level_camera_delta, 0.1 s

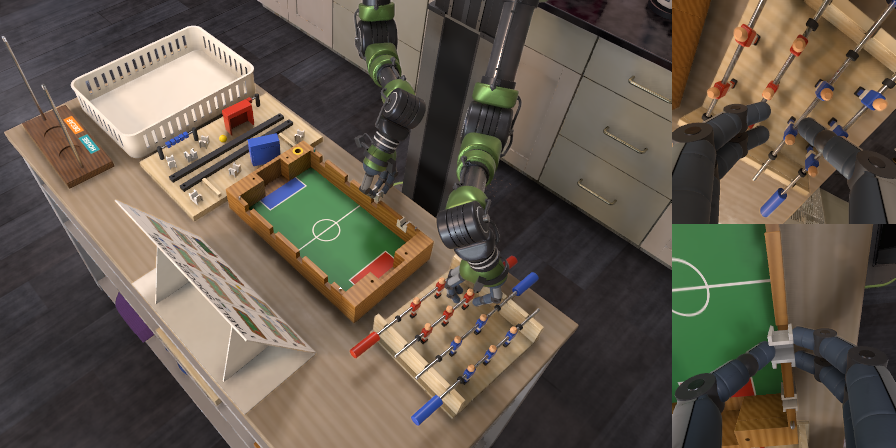R 114 1083 968, 1 100 2, 73 -2 69, 13, tips 0 -16 145, 12 14 146, -12 14 146. L 285 1035 628, -6 100 8, 92 9 -37, 23, tips 0 21 145, 12 -20 147, -12 -20 147. Base. Camera 2056, 1 78 62, 100 -1 0

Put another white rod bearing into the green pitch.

R500501500499501500487t500514494i500488496m500489496 L500500500500500500501t500500501i500500500m500500500 B500500500
